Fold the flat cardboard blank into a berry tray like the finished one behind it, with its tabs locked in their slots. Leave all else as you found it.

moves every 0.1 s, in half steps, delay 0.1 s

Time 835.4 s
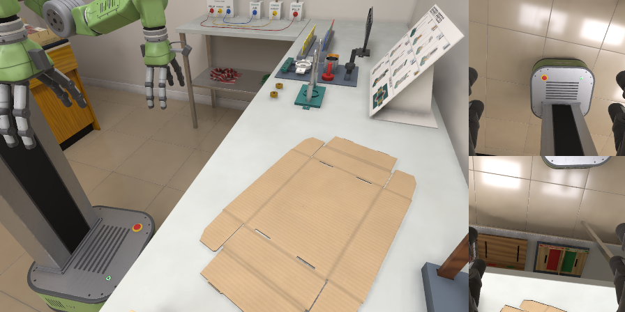C538 R408565366500600500519500598126t518426647i518574647m482574647r482426647e337530377 L449585436500600500481500402126t518574647i518426647m482426647r482574647e379538466

R498498500 L498498500
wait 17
R500500500 L498494500
R510500499 L498464500
R522500497 L498436500
R536500495 L500440500500502500500
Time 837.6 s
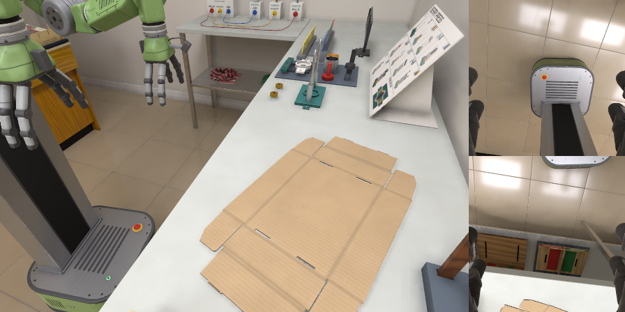C538 R410565365500600500519500598126t518426647i518574647m482574647r482426647e338530377 L449580436500600500481500402126t518574647i518426647m482426647r482574647e380537466

R546502494 L504464499500504500500
R554502495 L513486494500506500500
R560502494500502498500 L526496486500506500500
R570504493500506498500 L541500478500508500500
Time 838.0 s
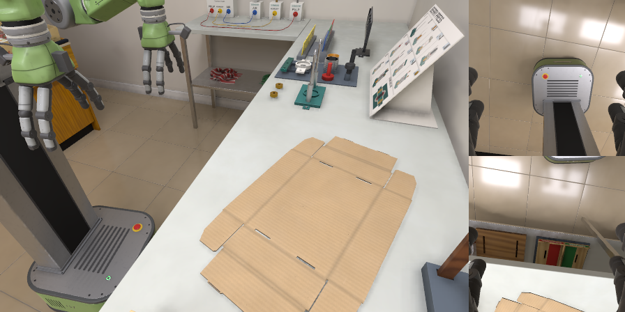C538 R420566364499600500519500598126t518426647i518574647m482574647r482426647e348530375 L451574435500600500478500402126t518574647i518426647m482426647r482574647e382532465

R580508491500508498500 L555500472500508500500
R591512490500510498500e585500488 L570498466500508500500
R603514488500510498500e593492487 L583498460500508500500e544490480
R615518488500512498500 L595498455500508498500
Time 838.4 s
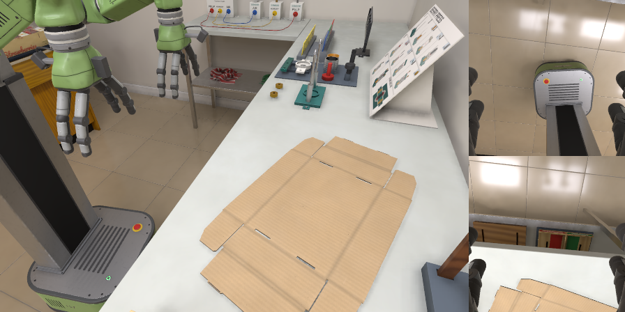C538 R437568362499600500525500597126t518426647i518574647m482574647r482426647e364531373 L463574429499600500473500404126t518574647i518426647m482426647r482574647e393530460

R624520489500512498500 L604498450500508500500
R628520489499510496500 L612496447500508498500
R628522489499510496500 L612498447497508496500
R590514492e580476491 L578496463
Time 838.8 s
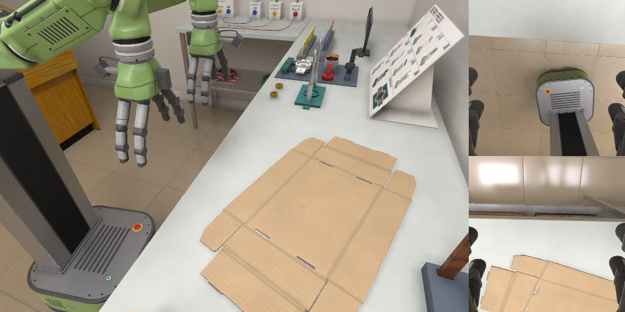C538 R464572360498600500532500595126t518426647i518574647m482574647r482426647e387529370 L485574419499600501467501406126t518574647i518426647m482426647r482574647e413522450

R538504497e534480495 L532494484
R500498502e504496499 L500496500
Re498506500
hold
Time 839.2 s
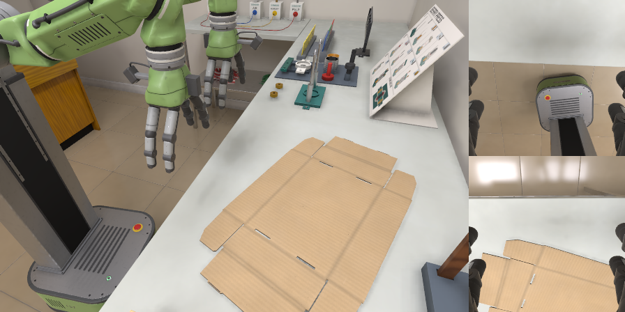C538 R472574359499600500534500594126t518426647i518574647m482574647r482426647e397526369 L493574415500600500466500406126t518574647i518426647m482426647r482574647e422517446

hold
hold
R504504499 L502504502
hold
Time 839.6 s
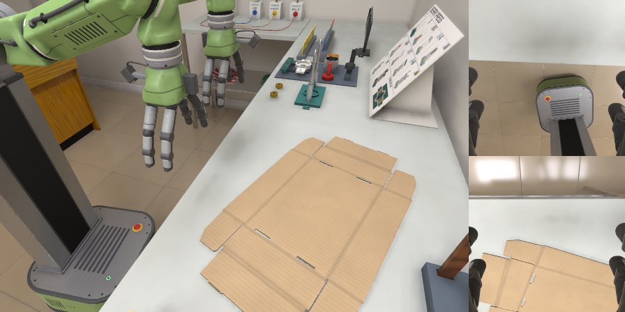C538 R472574359500600500534500594126t518426647i518574647m482574647r482426647e397526369 L493574415500600500466500406126t518574647i518426647m482426647r482574647e422517447

hold
hold
hold
hold
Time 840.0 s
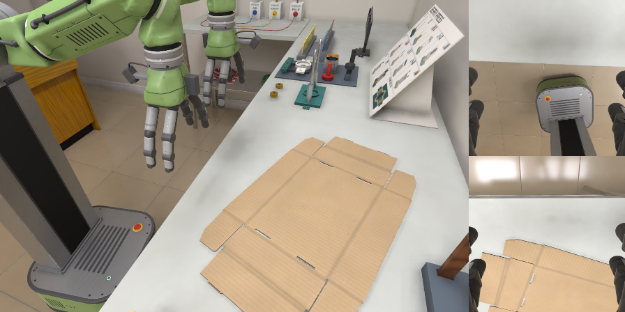C538 R472574359500600500534500594126t518426647i518574647m482574647r482426647e397526369 L493574415500600500466500406126t518574647i518426647m482426647r482574647e422517447

B505503496
B512508491
B521514484
R505502503 B529519479
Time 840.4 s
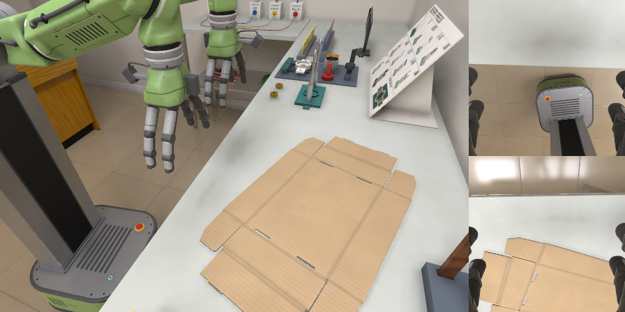C538 R474574357500600500536500593126t518426647i518574647m482574647r482426647e399526369 L495574413501600500464500407126t518574647i518426647m482426647r482574647e424517447

B536523473
B541527469
B546530466
B550532464
